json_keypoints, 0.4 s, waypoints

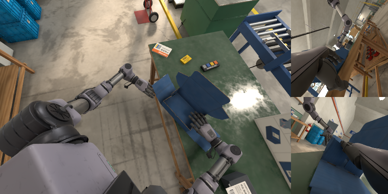R 493 -108 827, 3 59 -81, 20 79 58, 27, tips 50 106 74, 30 143 97, 5 153 102, -20 144 97, -45 123 83. L 443 252 831, 34 -64 -69, 12 76 -64, 60, tips 15 -9 124, 24 -84 125, 5 -84 125, -14 -84 121, -36 -84 109. Base. Camera 199 41 1597, 25 27 -93, 73 -68 0
{"right": {"points": [489.4, -178.6, 924.5, 488.2, -126.9, 813.6, 497.7, -89.6, 841.0], "thumb": [50.2, 105.8, 73.7], "index": [30.3, 142.9, 97.3], "middle": [5.0, 153.2, 101.8], "ring": [-20.1, 144.3, 97.2], "little": [-44.6, 123.2, 82.6]}, "left": {"points": [402.9, 328.7, 913.7, 448.2, 282.3, 805.1, 438.2, 221.7, 856.4], "thumb": [15.4, -9.4, 124.4], "index": [23.9, -84.5, 125.3], "middle": [5.0, -84.4, 125.3], "ring": [-14.1, -83.7, 121.4], "little": [-35.9, -84.4, 109.1]}, "base": [0.0, 0.0, 0.000]}

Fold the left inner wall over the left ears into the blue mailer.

{"right": {"points": [483.9, -175.2, 913.5, 482.1, -127.1, 800.9, 491.7, -88.5, 827.5], "thumb": [50.7, 104.6, 75.2], "index": [29.9, 143.0, 97.1], "middle": [5.0, 153.0, 102.3], "ring": [-20.5, 144.3, 97.2], "little": [-44.5, 121.2, 84.1]}, "left": {"points": [443.1, 303.4, 968.0, 472.7, 257.1, 853.9, 465.8, 195.5, 905.7], "thumb": [15.3, -9.1, 124.4], "index": [23.9, -85.9, 125.3], "middle": [5.0, -84.8, 125.2], "ring": [-14.3, -84.2, 122.0], "little": [-36.1, -84.4, 109.1]}, "base": [0.0, 0.5, 0.000]}
